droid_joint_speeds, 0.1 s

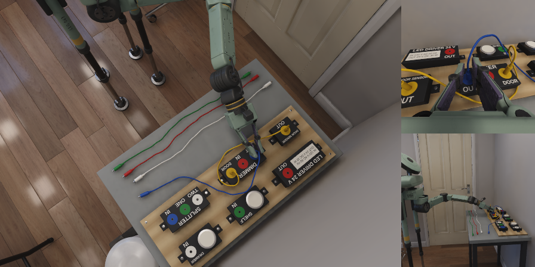R joints -68 93 90 103 132 34 -51, 931 104 84, 90 -15 -41, -17 -99 0, 16. Torso joints 571. Base. Camera 983 -158 1011, -21 16 -96, 61 80 0

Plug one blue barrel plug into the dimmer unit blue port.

[0.00, 0.00, 0.00, 0.00, 0.00, 0.00, 0.00, 0.82, 0.000, 0.000, 0.000, 0.00]
